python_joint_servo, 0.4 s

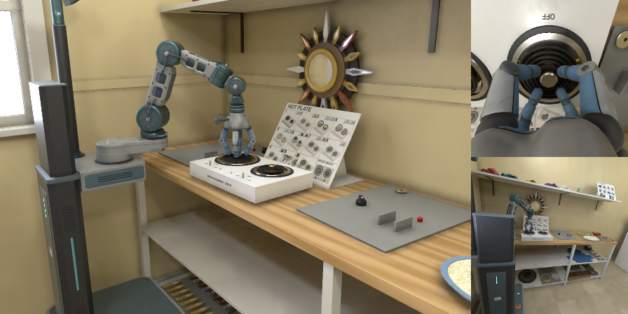R joints 16 27 12 112 0 57 -90, 474 -281 101, 0 0 -100, 69 73 0, 49, tips 0 -35 158, 33 0 158, 0 33 158, -34 0 157. Torso joints 588. Base. Camera -468 -1648 505, 54 80 -25, 82 -57 -2
arm.servo_j([0.277, 0.470, 0.201, 1.949, 0.002, 0.993, -1.565])
arm.gripper.move(0.049)
arm.move_thumb(0.000, -0.035, 0.158)
arm.move_index(0.033, 0.000, 0.158)
arm.move_middle(0.000, 0.033, 0.158)
arm.move_ring(-0.034, 0.000, 0.157)
torso.move(0.588)
base.move(0.000, 0.000, 0.000)

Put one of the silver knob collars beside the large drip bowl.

arm.servo_j([0.278, 0.469, 0.192, 1.943, 0.002, 1.009, -1.564])
arm.gripper.move(0.048)
arm.move_thumb(0.000, -0.034, 0.158)
arm.move_index(0.034, 0.000, 0.158)
arm.move_middle(0.000, 0.034, 0.157)
